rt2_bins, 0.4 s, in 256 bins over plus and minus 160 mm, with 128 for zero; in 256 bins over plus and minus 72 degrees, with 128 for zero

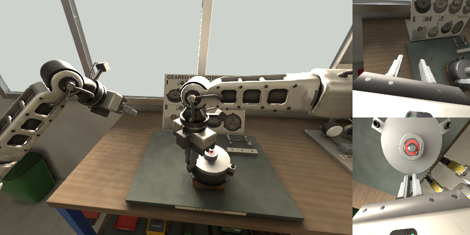R 421 -6 124, -1 0 -100, -72 -69 1, 9. L 536 218 215, 65 -28 -71, -39 -92 0, 44. Base. Camera 130 9 440, 86 8 -51, 10 -100 0

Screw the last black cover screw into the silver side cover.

0 128 128 128 128 128 55 212 128 128 128 128 128 128 154 128 128 128
